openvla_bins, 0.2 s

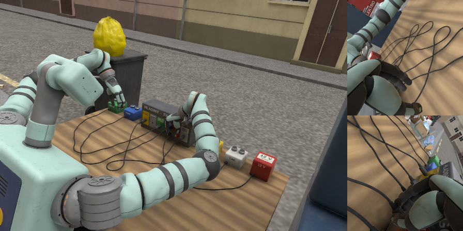R -7 77 1056, -3 86 52, -83 -31 46, 14, tips 14 25 104, 22 50 107, 6 52 106. L -243 -45 1045, -1 85 53, -76 -35 55, 32, tips 13 -17 105, 21 -62 105, 5 -62 106. Base. Camera 575, 10 -90 -42

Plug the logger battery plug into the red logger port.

129 114 113 128 128 128 82 128 122 128 128 136 127 128 133 128 128 128 128 128 128 128 102 128 128 128 128 128 128 128 128 128 128 128 128
